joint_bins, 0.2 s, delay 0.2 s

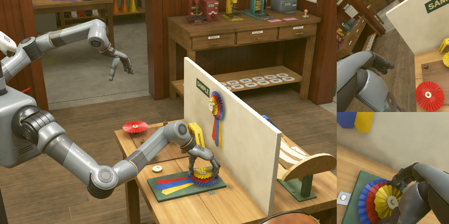R joints 8 58 -2 95 28 -78 57, 557 -568 38, 0 0 -100, 66 -75 0, 71, tips 17 3 123, 27 90 125, 6 91 125, -16 83 121. L joints 103 38 -65 74 -108 88 -123, 603 -55 316, 0 0 -100, -100 0 0, 96, tips 17 13 122, 29 -106 123, 6 -107 125, -18 -107 121. Torso joints 628. Base. Camera -591 -1432 990, 67 61 -43, 67 -74 -2

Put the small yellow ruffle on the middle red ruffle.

128 133 136 140 135 117 123 225 128 123 128 129 134 128 128 133 128 127 136 128 128 129 128 129 128 128 128 255 128 128 128 128 128 128 128 128 128 128 128 128 128 128 128 128
